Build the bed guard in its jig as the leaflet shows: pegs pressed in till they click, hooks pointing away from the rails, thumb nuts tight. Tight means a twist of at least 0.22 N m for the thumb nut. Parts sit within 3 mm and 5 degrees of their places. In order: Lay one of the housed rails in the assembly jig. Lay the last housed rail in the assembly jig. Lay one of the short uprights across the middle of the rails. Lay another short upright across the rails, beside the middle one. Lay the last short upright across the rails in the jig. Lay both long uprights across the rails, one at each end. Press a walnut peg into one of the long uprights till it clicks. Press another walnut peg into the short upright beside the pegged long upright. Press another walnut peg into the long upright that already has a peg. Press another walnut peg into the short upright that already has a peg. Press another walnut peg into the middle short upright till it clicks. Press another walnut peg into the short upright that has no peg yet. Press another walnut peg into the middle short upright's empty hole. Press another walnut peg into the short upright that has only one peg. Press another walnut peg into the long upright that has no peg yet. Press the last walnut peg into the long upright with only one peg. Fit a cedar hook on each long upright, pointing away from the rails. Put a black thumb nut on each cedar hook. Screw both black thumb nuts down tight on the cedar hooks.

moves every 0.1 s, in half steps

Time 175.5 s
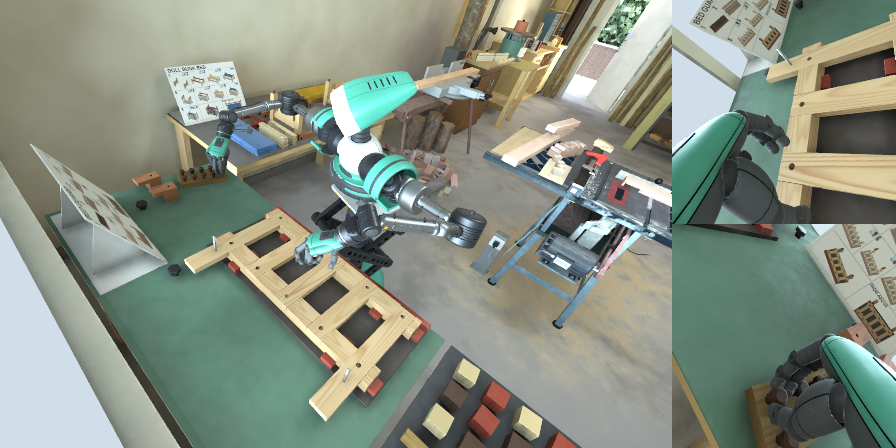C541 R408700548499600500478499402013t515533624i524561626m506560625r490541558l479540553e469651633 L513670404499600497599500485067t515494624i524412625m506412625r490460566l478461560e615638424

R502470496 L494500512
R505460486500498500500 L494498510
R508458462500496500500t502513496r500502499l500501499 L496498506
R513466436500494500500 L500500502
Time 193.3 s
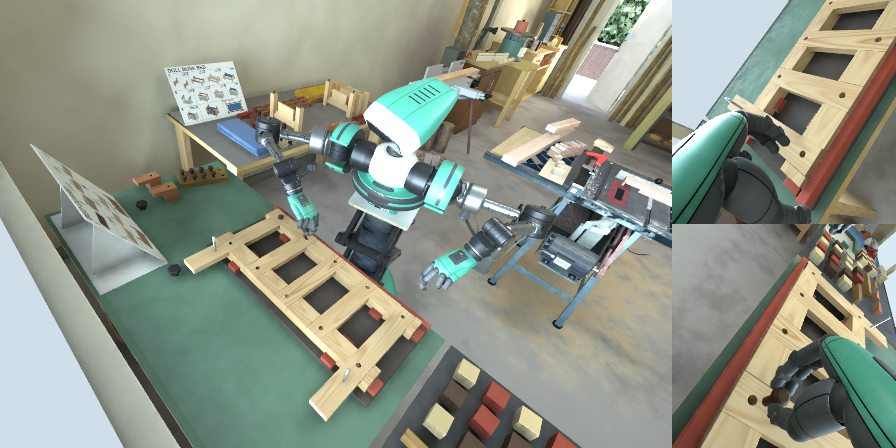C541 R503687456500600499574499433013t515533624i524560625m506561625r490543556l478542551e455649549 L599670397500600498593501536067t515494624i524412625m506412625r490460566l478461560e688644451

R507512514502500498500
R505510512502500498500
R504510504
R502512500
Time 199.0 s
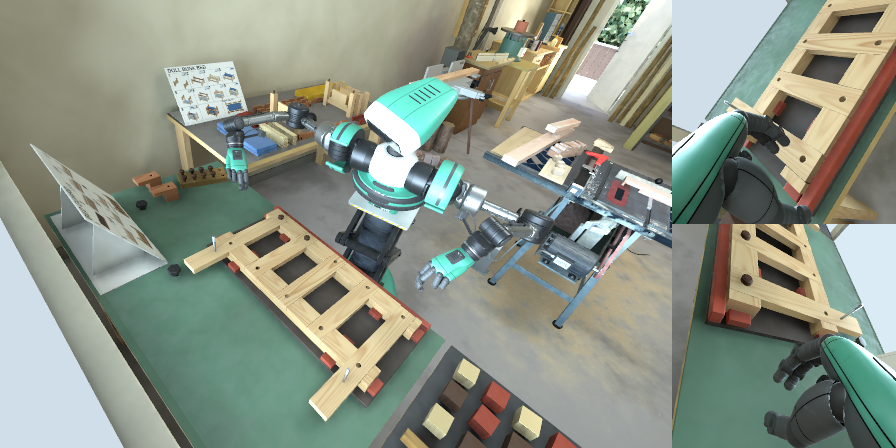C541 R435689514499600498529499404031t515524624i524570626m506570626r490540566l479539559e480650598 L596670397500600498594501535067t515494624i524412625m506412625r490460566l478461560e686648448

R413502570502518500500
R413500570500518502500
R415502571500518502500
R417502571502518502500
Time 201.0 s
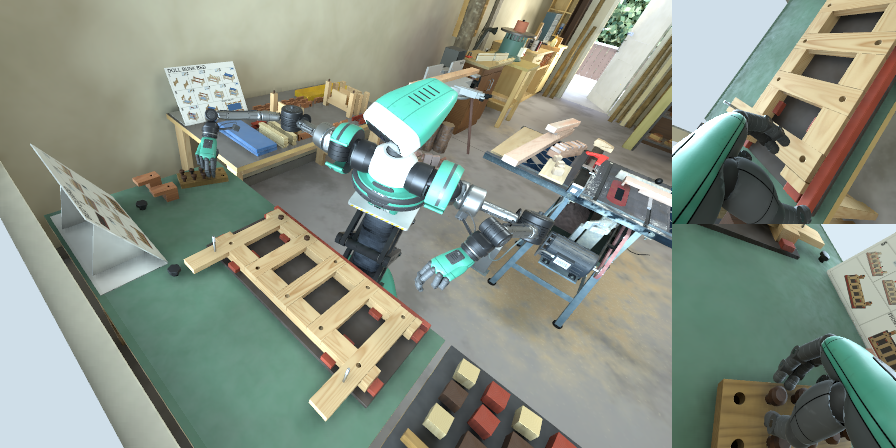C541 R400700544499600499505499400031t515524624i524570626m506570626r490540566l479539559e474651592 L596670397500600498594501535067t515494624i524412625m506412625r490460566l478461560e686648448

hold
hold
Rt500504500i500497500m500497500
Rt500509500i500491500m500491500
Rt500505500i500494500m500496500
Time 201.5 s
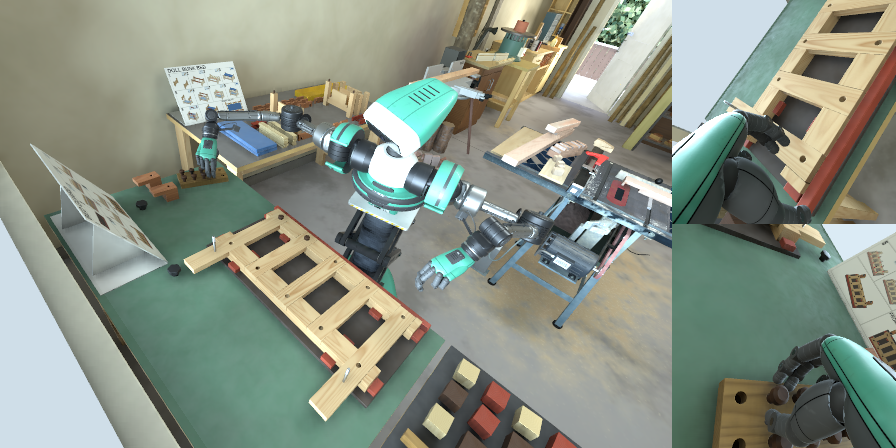C541 R400701544499600499505499400027t515526624i524568626m506568626r490540566l479539559e475651592 L596670397500600498594501535067t515494624i524412625m506412625r490460566l478461560e686648448

Rt500506499i500497499m500497499r500500499l500501499
Rt500501500i500497500m500497500r500501500l500501500
Rt500504500i500495500m500495500
Rt500499500i500501500m500495500r500500501l500500501
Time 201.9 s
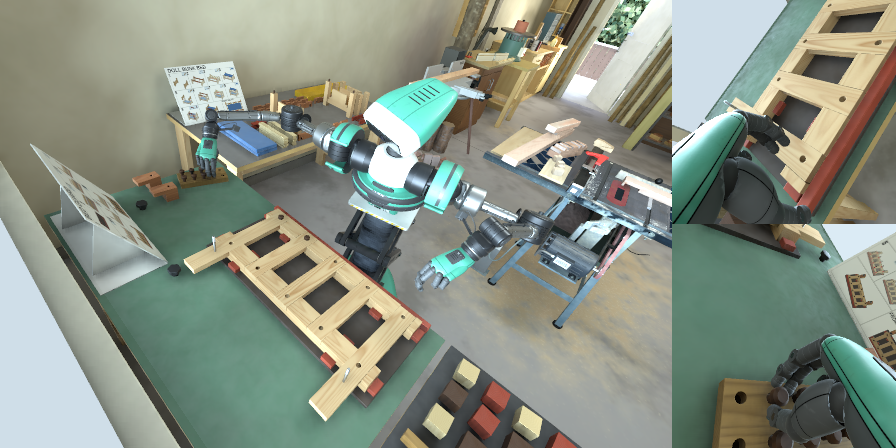C541 R400701544499600499505499400016t515531625i524562626m506562626r490541566l479539559e475651592 L596670397500600498594501535067t515494624i524412625m506412625r490460566l478461560e686648448

Rt500503499i499499499m500499499
Rt501509497i499496498m500497498r500500498l500500499
Rt501512497i499494499m500497498r500500497l501500497
Rt501510497
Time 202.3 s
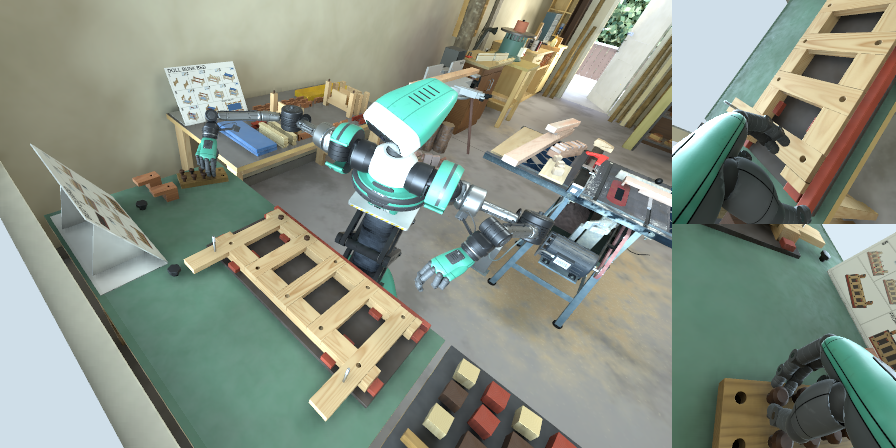C541 R400701544499600499505499400014t515532624i524562625m506561625r490540565l479539558e475651592 L596670397500600498594501535067t515494624i524412625m506412625r490460566l478461560e686648448

Rm500496498r500500497l501501497
Ri499494498r500500497
Rl500500498
Rr500500497l500500498
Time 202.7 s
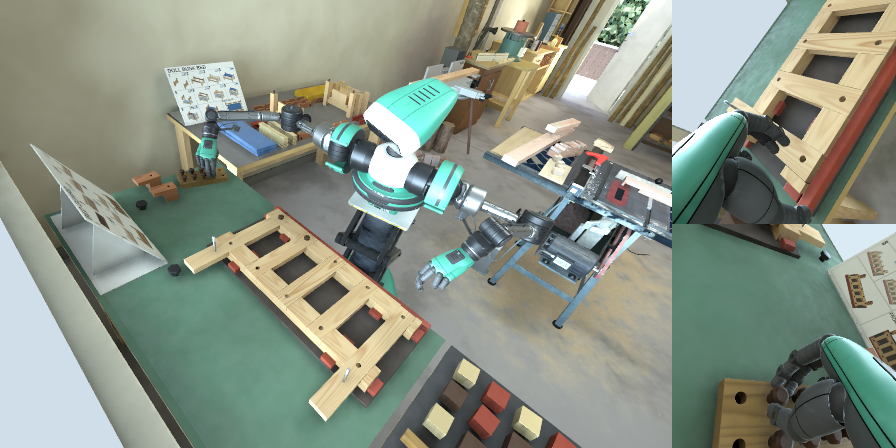C541 R400701544499600499505499400014t515533624i524562626m507561625r490540562l479540555e475651592 L596670397500600498594501535067t515494624i524412625m506412625r490460566l478461560e686648448

Rt500510497l500500498
Rr500500497l500501498
R500498500i499494498m499495498r500501497l500501498
R500492500l500501498
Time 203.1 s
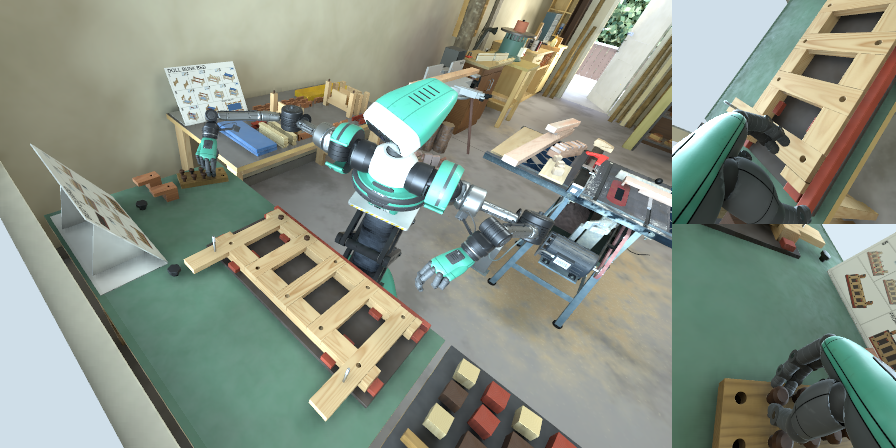C541 R400701544499600499505499400014t515533624i524562625m506561625r491540558l479541553e475651592 L596670397500600498594501535067t515494624i524412625m506412625r490460566l478461560e686648448

R500484498t501511497
R504470494m500495498r499501499l500501499
R507460482500498500500i499493498
R516460459500494500500r499501499
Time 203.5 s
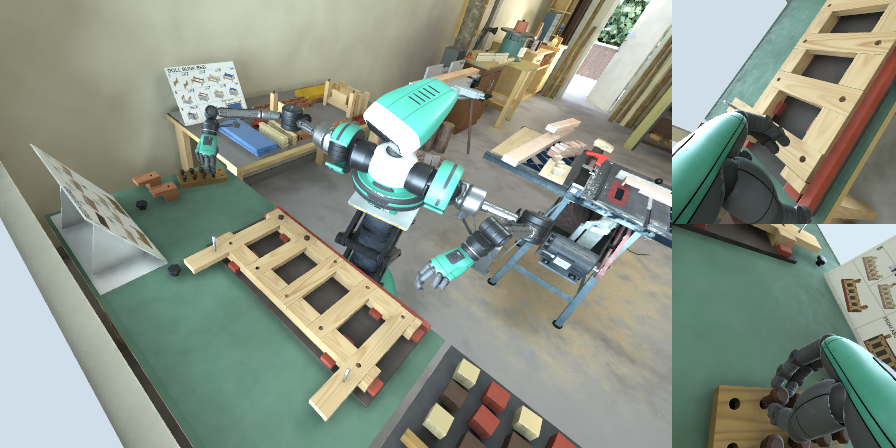C541 R400695542499600499505499400013t515533624i524562625m506561625r490542556l478542551e475651592 L596670397500600498594501535067t515494624i524412625m506412625r490460566l478461560e686648448

R527468431500490500500t501512497r500502499
R536478409500486500500 L500500500
R540486398500484500500t501512496m500495498 L500500500500502500500
R541490392498484500500
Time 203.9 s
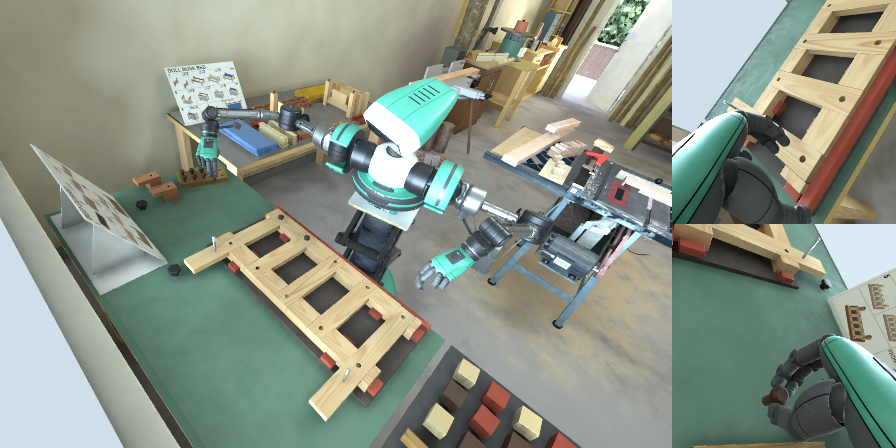C541 R406691528499600499512499401013t515533624i524562625m506561625r490543556l478542551e472650590 L596670397500600498594501535067t515494624i524412625m506412625r490460566l478461560e686648448

R541492392498484500500
R543490392500484500500
R543490392500484500500
R543490392498484500500
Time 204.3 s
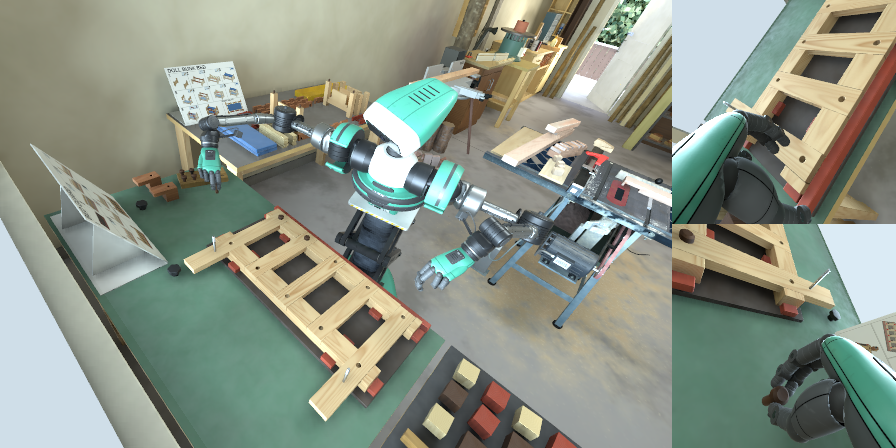C541 R416689503499600499525500403013t515533624i524562625m506561625r490543556l478542551e467650582 L596670397500600498594501534067t515494624i524412625m506412625r490460566l478461560e686648448

R543492392498484500500
R543492392500484500500
R541490392500484500500
R541490392500484500500
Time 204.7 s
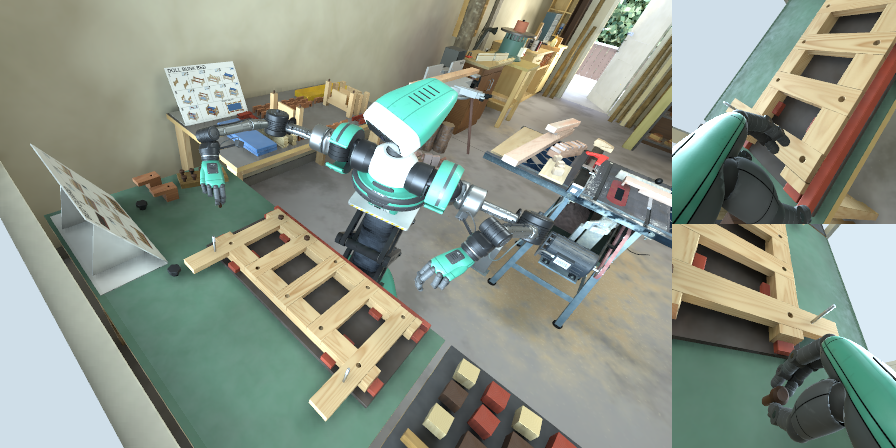C541 R424687481499600499536500407013t515533624i524562625m506561625r490543556l478542551e460650569 L596670397500600497594501534067t515494624i524412625m506412625r490460566l478461560e686648448

R543490392498484500500e473494421
R543490392498484500500e479490417
R541490392498484500500i498492497
R540496398500486500500
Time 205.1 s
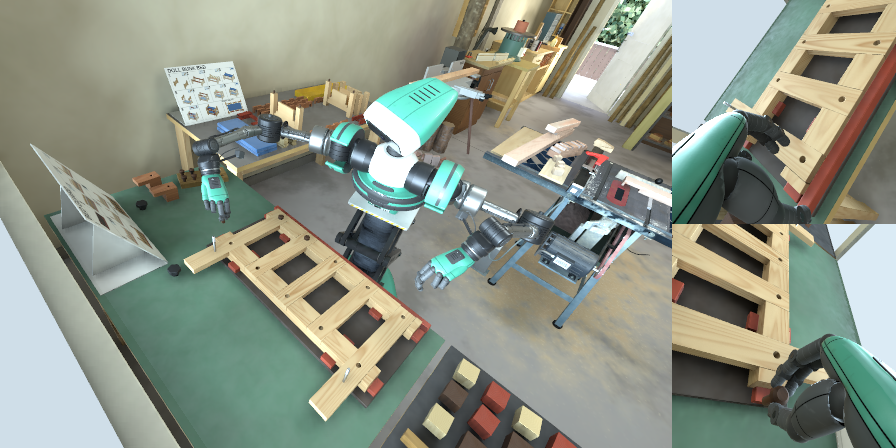C541 R433685458500600499547499412013t515533624i524562625m506561625r490543556l478542551e456648552 L596670397500600497594501534067t515494624i524412625m506412625r490460566l478461560e686648448

R536502407500486502500
R527504431498490502500
R518506455498494500500
R509504480
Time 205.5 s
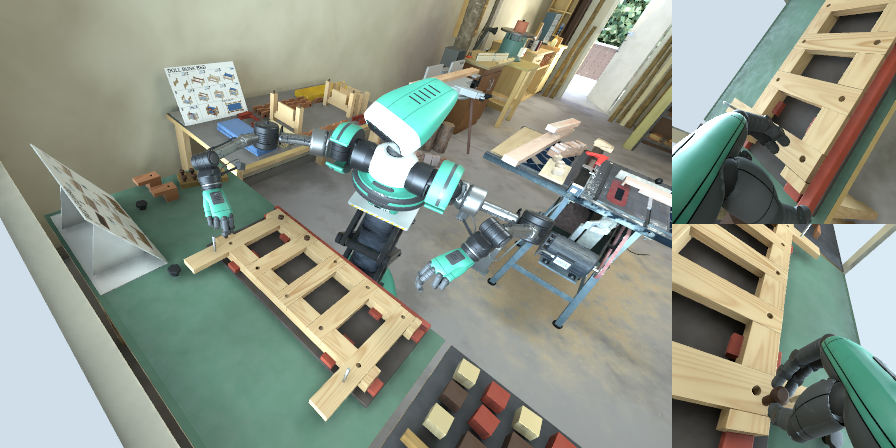C541 R438686444499600499553499415013t515533624i523562625m506561625r490543556l478542551e455648538 L596670396500600498594501534067t515494624i524412625m506412625r490460566l478461560e686648448

hold
hold
hold
R508506502504500500500
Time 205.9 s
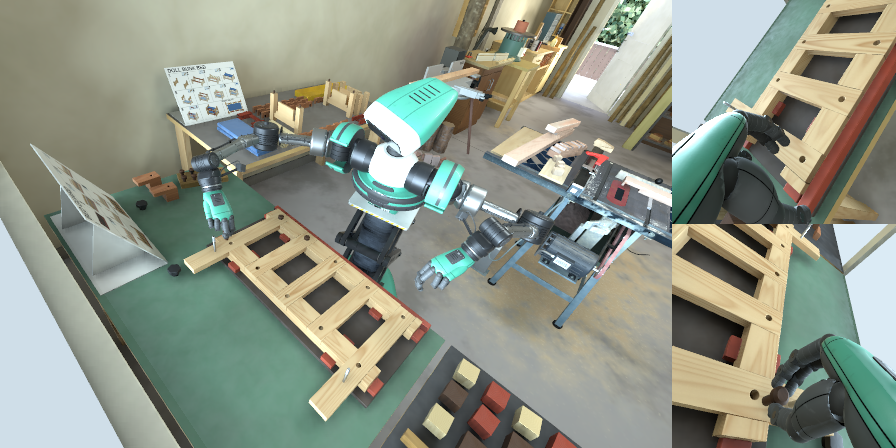C541 R439686442500600499553499415013t515533624i523562625m506561625r490543556l478542551e455649537 L596670397500600498594501534067t515494624i524412625m506412625r490460566l478461560e686648448

R516512503506500500500
R518512501506500500500
R512510500504500500500
R504510498
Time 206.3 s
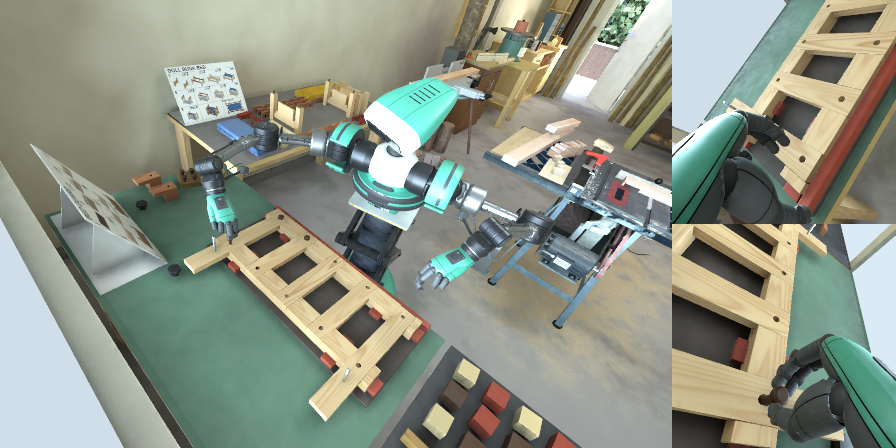C541 R442688443499600502553502415013t515533624i523562625m506561625r490543556l478542551e455649537 L596670397500600498594501534067t515494624i524412625m506412625r490460566l478461560e686648448

R500510498
R500512498
R502512500
hold
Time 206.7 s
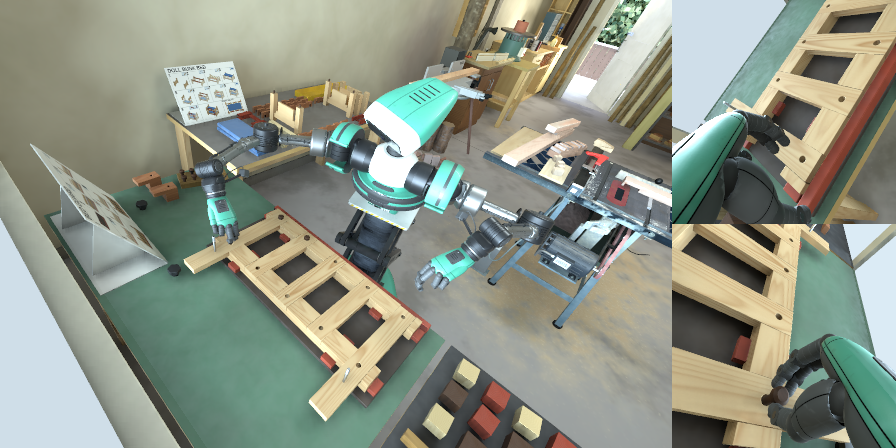C541 R442691442500600503553502415013t515533624i523562625m506561625r490543556l478542551e455650537 L596670397500600498594501534067t515494624i524412625m506412625r490460566l478461560e686648448

R500502502
hold
hold
R500506500t502521492i498487495m500491496r500499501l500499501
